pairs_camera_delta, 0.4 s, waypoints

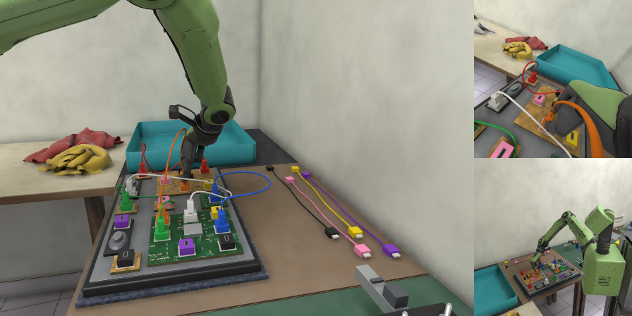R -127 38 774, -25 94 25, -24 -31 92, 6, tips 16 32 124, 16 61 126, 6 45 63, -10 43 56. Base. Camera 359, -1 -95 -32

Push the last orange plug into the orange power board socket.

position x=+2 y=-1 z=-1 rotation rx=+2.6 ry=-0.1 rz=+0.2 grip=-6 thumb thumb_x=+2 thumb_y=+29 thumb_z=-12 index index_x=+5 index_y=-28 index_z=-13 middle middle_x=+0 middle_y=+0 middle_z=+0 ring ring_x=+0 ring_y=+0 ring_z=+0 | base forward=+0 left=+0 turn_left=+0.0
